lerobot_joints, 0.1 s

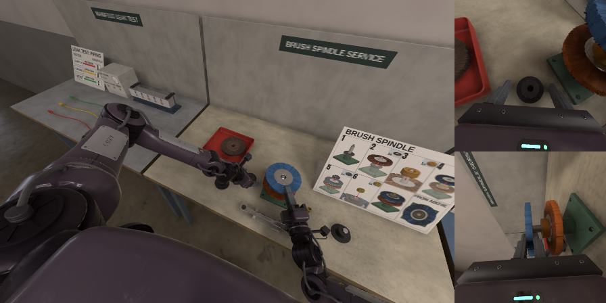R joints 41 37 -113 93 66 -10 -41, 492 -32 122, 87 50 1, 1 1 -100, 12. L joints 74 43 -122 93 -5 -23 -86, 552 127 18, 57 -32 -76, -50 -87 0, 80. Torso joints 860. Base. Camera 125 35 707, 58 29 -77, 45 -89 0
{"right_j1.pos": 41.1, "right_j2.pos": 36.7, "right_j3.pos": -113.4, "right_j4.pos": 93.3, "right_j5.pos": 66.1, "right_j6.pos": -10.0, "right_j7.pos": -40.8, "right_grip.pos": 11, "left_j1.pos": 73.6, "left_j2.pos": 42.8, "left_j3.pos": -122.1, "left_j4.pos": 93.2, "left_j5.pos": -4.8, "left_j6.pos": -22.9, "left_j7.pos": -85.5, "left_grip.pos": 72, "t1.pos": 860.1, "forward.pos": 0.0, "left.pos": 0.0, "turn_left.pos": 0.0}

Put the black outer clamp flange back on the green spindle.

{"right_j1.pos": 39.9, "right_j2.pos": 35.5, "right_j3.pos": -113.0, "right_j4.pos": 90.4, "right_j5.pos": 66.1, "right_j6.pos": -9.3, "right_j7.pos": -39.8, "right_grip.pos": 0, "left_j1.pos": 73.6, "left_j2.pos": 42.7, "left_j3.pos": -122.1, "left_j4.pos": 93.1, "left_j5.pos": -4.9, "left_j6.pos": -22.8, "left_j7.pos": -85.4, "left_grip.pos": 41, "t1.pos": 860.1, "forward.pos": -0.1, "left.pos": 0.0, "turn_left.pos": 0.0}
